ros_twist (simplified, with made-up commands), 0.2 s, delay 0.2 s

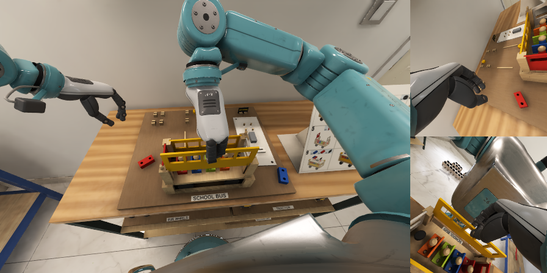R 310 -84 231, 0 1 -100, -98 17 0, 2, tips 15 37 124, 24 54 126, 7 54 125. L 507 146 214, 1 0 -100, -65 76 -1, 14, tips 15 -32 125, 24 -62 126, 6 -61 125. Base. Head -16 50. Camera 151 -22 484, 62 -18 -77, -28 -96 0

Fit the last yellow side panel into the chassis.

right_twist: {linear: {x: 0.000, y: 0.001, z: -0.108}, angular: {x: 0.00, y: 0.00, z: 0.00}}
right_gripper: {position: 0.000}
right_thumb: {thumb_x: 0.000, thumb_y: 0.000, thumb_z: 0.000}
right_index: {index_x: 0.000, index_y: 0.000, index_z: 0.000}
right_middle: {middle_x: 0.000, middle_y: 0.000, middle_z: 0.000}
left_twist: {linear: {x: 0.000, y: 0.000, z: 0.000}, angular: {x: 0.00, y: 0.00, z: 0.00}}
left_gripper: {position: 0.014}
left_thumb: {thumb_x: 0.000, thumb_y: 0.000, thumb_z: 0.000}
left_index: {index_x: 0.000, index_y: 0.000, index_z: 0.000}
left_middle: {middle_x: 0.000, middle_y: 0.000, middle_z: 0.000}
cmd_vel: {linear: {x: 0.000, y: 0.000}, angular: {z: 0.00}}
head: {pan: 0.00, tilt: 0.00}
